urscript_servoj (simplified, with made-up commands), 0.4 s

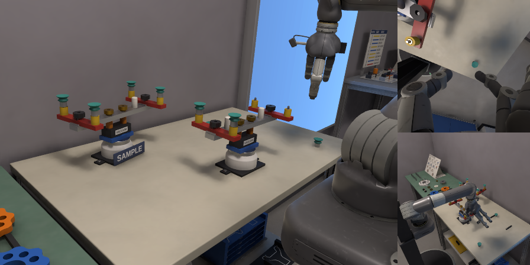R joints 112 51 101 102 -86 107 26, 382 -376 216, 4 -4 -100, 40 -91 5, 48, tips 0 -36 176, 30 124 157, 0 35 178, -30 125 157. Torso joints 680. Base. Camera -74 634 428, 64 -68 -34, -71 -70 6
servoj([1.9589, 0.8979, 1.7543, 1.7768, -1.5013, 1.8615, 0.4504])
rq_move(175)
set_thumb([0.000, -0.036, 0.176])
set_index([0.030, 0.124, 0.157])
set_middle([0.000, 0.035, 0.178])
set_ring([-0.030, 0.125, 0.157])
set_torso([0.680])
set_base([0.000, 0.000, 0.0000])

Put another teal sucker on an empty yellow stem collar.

servoj([1.9438, 0.9873, 1.6170, 1.7375, -1.5863, 1.7733, 0.3880])
rq_move(174)
set_thumb([0.000, -0.037, 0.176])
set_torso([0.678])
set_base([0.000, 0.000, 0.0002])
